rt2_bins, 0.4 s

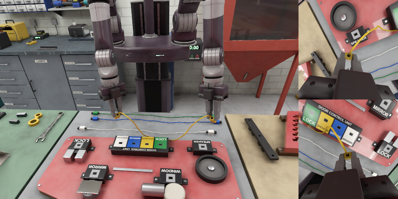R 455 -91 166, 14 8 -99, 63 -78 3, 19. L 459 292 167, 25 8 -97, -58 -79 -21, 19. Base. Camera 1075 132 618, -84 -12 -52, -11 99 -5

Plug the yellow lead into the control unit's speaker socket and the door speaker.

0 141 173 128 150 106 81 255 140 117 127 100 105 169 254 128 128 128
